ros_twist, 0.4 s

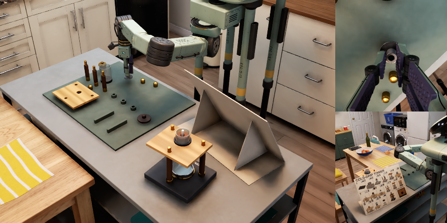R 464 -275 871, 0 0 -100, -82 -57 0, 16. Base. Camera 1470 1071 1828, -56 -59 -58, -72 69 -1

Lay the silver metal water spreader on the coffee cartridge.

twist: {linear: {x: 0.054, y: 0.091, z: 0.210}, angular: {x: -0.02, y: -0.01, z: 0.07}}
gripper: {position: 0.008}
cmd_vel: {linear: {x: 0.000, y: 0.000}, angular: {z: 0.000}}
